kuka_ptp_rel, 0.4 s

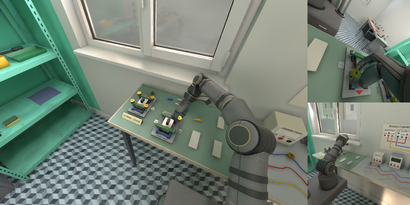R joints -4 50 36 60 6 93 -115, 440 251 60, 0 0 -100, -84 54 0, 31, tips 13 17 105, 18 61 105, 3 61 105. Torso joints 441. Base. Head 26 45. Camera 13 195 593, 63 31 -71, 44 -90 0

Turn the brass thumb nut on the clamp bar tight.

PTP_REL {A1 1.29, A2 -1.79, A3 -0.06, A4 3.07, A5 1.44, A6 -3.12, A7 2.07}
GRIP(18.3)
SET_thumb({thumb_x 0.1, thumb_y 4.5, thumb_z 0.0})
SET_index({index_x 0.0, index_y -6.0, index_z 0.0})
SET_middle({middle_x 0.0, middle_y -6.8, middle_z 0.1})
